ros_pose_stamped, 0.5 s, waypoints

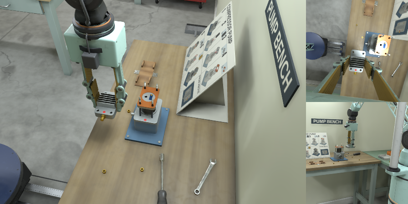R 806 90 184, 1 0 -100, 100 1 1, 57. Base. Camera 1027 -374 725, -12 67 -74, 98 20 2
pose: {position: {x: 0.8061, y: 0.0900, z: 0.1843}, orientation: {x: 0.703, y: 0.711, z: 0.003, w: 0.004}}
gripper: {position: 0.0575}
base: {forward: 0.0000, left: 0.0000, turn_left: 0.000}

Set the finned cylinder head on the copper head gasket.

pose: {position: {x: 0.8962, y: 0.1585, z: 0.2248}, orientation: {x: 0.706, y: 0.708, z: 0.000, w: 0.003}}
gripper: {position: 0.0478}
base: {forward: 0.0000, left: -0.0001, turn_left: 0.000}
